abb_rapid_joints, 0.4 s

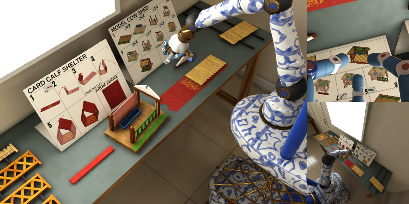R joints 1 20 14 110 -11 25 -30, 577 105 174, 43 9 -90, 56 76 34, 33, tips 0 -25 146, 21 12 147, -22 12 147. Torso joints 513. Base. Camera -185 1017 1207, 45 -48 -75, -73 -69 0
MoveAbsJ [1.0,19.9,14.5,110.3,-10.7,24.9,-30.4], vmax, fine, tool0;
g_MoveTo 33.3;
Set_thumb [0.0,-24.5,146.2];
Set_index [21.2,12.4,146.6];
Set_middle [-21.5,12.5,146.9];
Set_torso [513.2];
Set_base [0.0,0.0,0.0];

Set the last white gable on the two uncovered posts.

MoveAbsJ [-4.8,29.2,-0.6,100.3,-13.5,33.1,-8.6], vmax, fine, tool0;
g_MoveTo 33.4;
Set_thumb [0.0,-24.6,146.2];
Set_index [21.3,12.4,146.5];
Set_middle [-21.6,12.5,146.8];
Set_base [0.0,0.1,0.0];
